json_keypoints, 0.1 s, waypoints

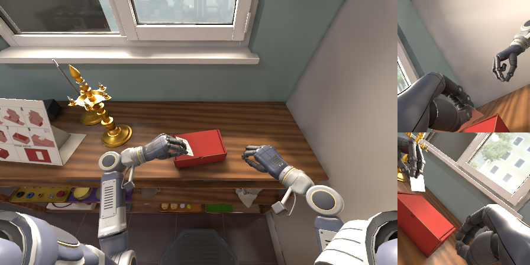R 382 -178 154, 49 31 -81, 68 44 58, 0, tips 16 41 122, 23 55 124, 6 54 124, -10 40 65, -22 39 58. L 407 58 166, 25 -78 -57, -22 52 -82, 0, tips 15 -41 124, 24 -51 125, 7 -52 125, -10 -43 56, -22 -42 51. Base. Head 0 50. Camera 108 0 632, 64 0 -77, 0 -100 0
{"right": {"points": [322.4, -215.4, 251.3, 375.0, -182.6, 148.0, 388.7, -173.9, 159.7], "thumb": [15.6, 40.8, 122.1], "index": [22.9, 54.7, 124.1], "middle": [5.9, 54.4, 123.5], "ring": [-9.7, 40.2, 64.6], "little": [-21.6, 39.3, 58.2]}, "left": {"points": [376.8, 152.6, 234.2, 404.8, 63.7, 158.0, 409.3, 53.3, 174.4], "thumb": [15.1, -41.0, 123.9], "index": [24.4, -51.3, 125.2], "middle": [7.0, -52.1, 125.0], "ring": [-10.0, -43.3, 55.8], "little": [-22.0, -42.0, 51.1]}, "base": [0.0, 0.0, 0.000], "head": [0.001, 0.872]}

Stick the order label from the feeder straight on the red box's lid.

{"right": {"points": [354.5, -185.1, 238.6, 412.7, -135.9, 145.4, 423.7, -126.6, 159.3], "thumb": [15.6, 43.1, 121.4], "index": [23.1, 53.7, 123.8], "middle": [5.9, 53.6, 123.4], "ring": [-9.8, 40.2, 62.9], "little": [-21.0, 39.3, 56.5]}, "left": {"points": [410.8, 131.6, 225.4, 435.8, 37.8, 154.2, 439.6, 27.8, 171.5], "thumb": [17.1, -53.6, 119.0], "index": [21.9, -44.7, 122.6], "middle": [5.5, -45.3, 121.3], "ring": [-10.1, -43.5, 55.6], "little": [-21.6, -42.1, 51.2]}, "base": [-0.2, 0.4, 0.001], "head": [-0.003, 0.866]}
